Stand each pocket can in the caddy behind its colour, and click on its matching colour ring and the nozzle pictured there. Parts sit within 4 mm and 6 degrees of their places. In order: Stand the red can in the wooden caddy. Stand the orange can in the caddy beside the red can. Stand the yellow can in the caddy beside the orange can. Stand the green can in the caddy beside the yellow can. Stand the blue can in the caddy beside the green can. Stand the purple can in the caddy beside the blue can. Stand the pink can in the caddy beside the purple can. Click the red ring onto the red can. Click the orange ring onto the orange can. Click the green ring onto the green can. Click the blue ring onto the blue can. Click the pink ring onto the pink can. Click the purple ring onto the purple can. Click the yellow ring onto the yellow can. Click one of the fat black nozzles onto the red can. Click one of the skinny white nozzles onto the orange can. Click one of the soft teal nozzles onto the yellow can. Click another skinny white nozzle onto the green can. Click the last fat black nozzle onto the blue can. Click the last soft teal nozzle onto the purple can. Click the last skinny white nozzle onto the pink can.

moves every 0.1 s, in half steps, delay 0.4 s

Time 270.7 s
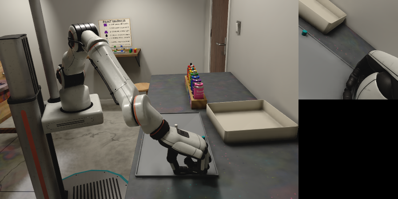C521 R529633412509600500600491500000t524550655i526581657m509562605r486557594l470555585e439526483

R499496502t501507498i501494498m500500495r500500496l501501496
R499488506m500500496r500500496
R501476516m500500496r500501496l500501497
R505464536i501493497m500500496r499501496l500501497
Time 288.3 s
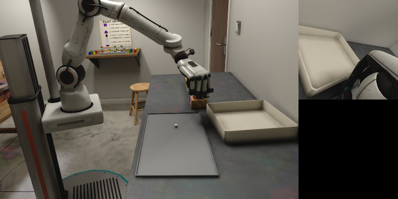C521 R555606509505600492561491421000t525551654i526580656m509564589r486561580l469559572e435496542

R506478556501466498500
R506478561502464501500
R507480563502464501500
R509478569503464499500
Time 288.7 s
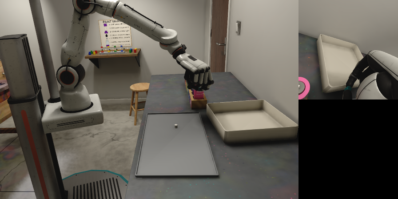C521 R556601523507600494582491443000t525551654i526580656m509564589r486561580l469559572e429493543

R509478573503464499500
R508478584503466499500
R509484591502470501500
R509496591504480502500
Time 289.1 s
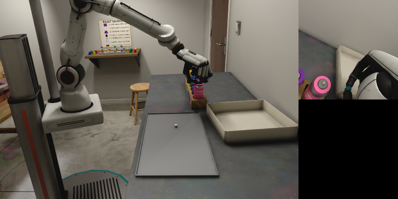C521 R558597536508600496594491467000t525551654i526580656m509564589r486561580l469559572e426492544

R511510583
R506520556
R501524525
R499516506
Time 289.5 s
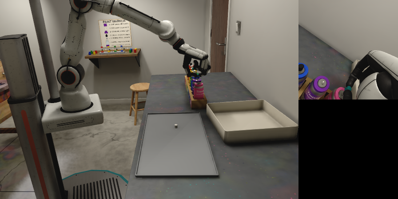C521 R560593554509600498599491491000t525551654i526580656m509564589r486561580l469559572e426492546

hold
hold
hold
R497500496
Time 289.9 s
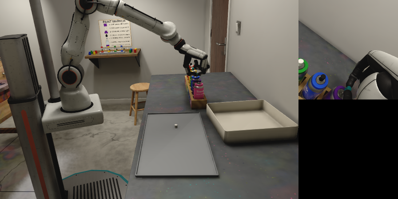C521 R562596567508600499599492494000t525551654i526580656m509564589r486561580l469559572e430494549

R497502496
R496504498
R496508498
R498508499t502507497i501494498
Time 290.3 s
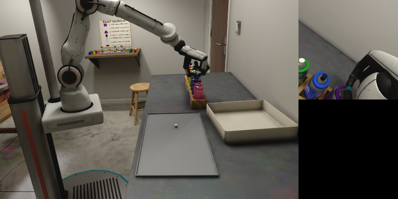C521 R562597567508600500599492494000t525551654i526580656m509564589r486561580l469559572e430494549

R498508499
R498508499
R498506499
hold
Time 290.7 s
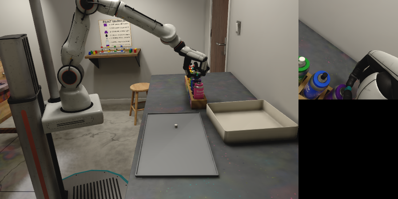C521 R562599567508600500599492494000t525551654i526580656m509564589r486561580l469559572e430494549

hold
R496502498t500503499i500497499
Rt500500501i500499500
Rt500499500i500501500
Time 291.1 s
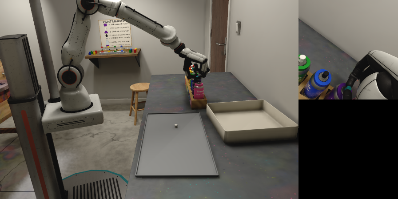C521 R562600567508600500599492494000t525552654i526580657m509564589r486561580l469559572e431494549

R498500499t500498500i500502500
R498498499t500498500i500502500
R498490499t500497500i500503500
R498480499
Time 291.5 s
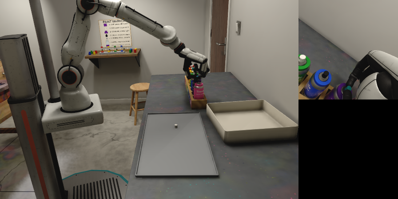C521 R562600566509600500599491494000t525551654i526581657m509564589r486561580l469559572e431494549

R496474498t500499500i500503500m500499505r500499502l500499502
R496480498m500499508r500500505l501497508
R496486498i499501500m500499508r500498506l500499506
Rm500500508r500495507l500499503
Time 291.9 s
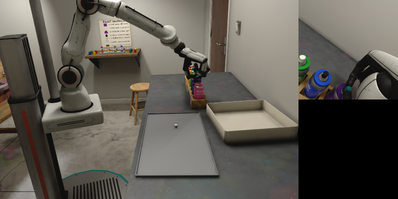C521 R562599566508600500599492494005t525548654i526584657m509564589r486561580l469559572e431494549

Rt499500501m500499507r500496506l501498504
Rm500500503r500498505l502498504
Rm500500503l501498504
Rt500503500i500496500m500500503r500501504l500500503
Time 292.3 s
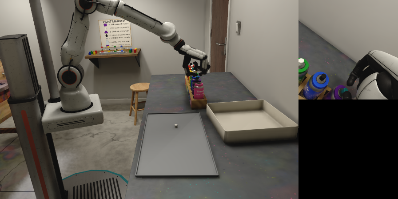C521 R562596566508600500599492494006t525548654i526586657m509563596r486560585l469557578e429493549

Rt500505500i500494500
R498500499r500501502
Rt500504500i501494499
Rt500503500i501494500
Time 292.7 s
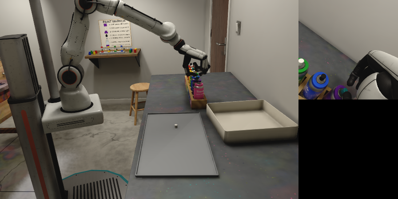C521 R562596566508600500599492494005t524548655i525586657m509562603r486556591l470555583e429493549

Rt500503500i501494500
Rt500504500i500495500
R498502499t500504499
R498508499t500504499
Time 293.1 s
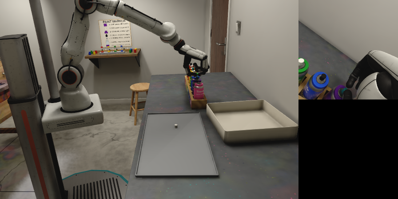C521 R562596566508600500599492494000t524553655i526580657m509562605r486557594l469555584e429493549

R496516498t501506496i501493496m500500499r500500498l501501499
R496524498t501502498i501496498m500500495r500500496l502501496
R496532498t502511495i502488494r500500496l501501496
R495538497t503521489i504480488m500500495r500500496l500500496
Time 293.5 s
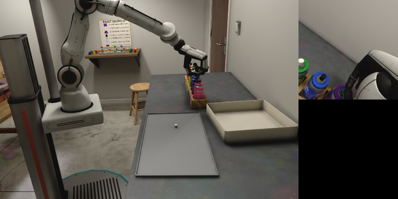C521 R562596566509600500599491494000t524556655i526575657m509562605r486557594l469555584e429493549

R495542497t505527485i506475484m500500496r500500496l500500497
R496544498i505476485m500500496r500500496l501501497
R496544498t505526486m500500496r500501496l501501497
Rm500500496r499501496l500501497
